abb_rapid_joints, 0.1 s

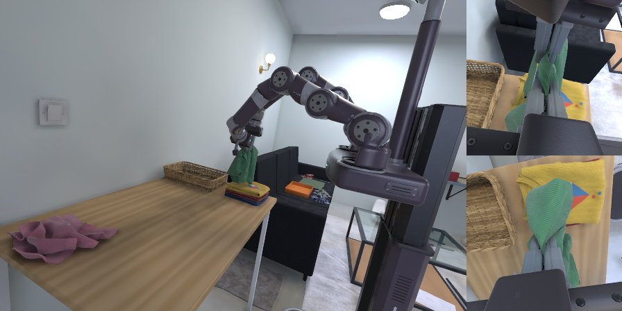R joints 2 41 6 85 1 41 88, 568 -185 279, 9 0 -100, -100 0 -9, 7. L joints -15 67 -14 88 -100 -54 42, 564 -112 285, 4 -85 -53, -100 0 -8, 8. Torso joints 821. Base. Camera 181 969 463, 37 -91 -19, -91 -40 14
T_ROB_R: MoveAbsJ [1.5,41.5,6.5,84.9,1.3,41.2,87.7], vmax, fine, tool0;
T_ROB_R: g_MoveTo 6.9;
T_ROB_L: MoveAbsJ [-14.9,66.5,-14.0,87.7,-99.9,-54.3,41.8], vmax, fine, tool0;
T_ROB_L: g_MoveTo 7.5;
Set_torso [821.3];
Set_base [0.0,0.0,0.0];

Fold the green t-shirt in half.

T_ROB_R: MoveAbsJ [1.3,41.4,6.5,84.9,1.1,41.2,88.1], vmax, fine, tool0;
T_ROB_R: g_MoveTo 5.4;
T_ROB_L: MoveAbsJ [-14.8,66.4,-14.0,87.9,-99.8,-54.5,41.5], vmax, fine, tool0;
T_ROB_L: g_MoveTo 6.9;
Set_base [-0.3,2.9,0.1];
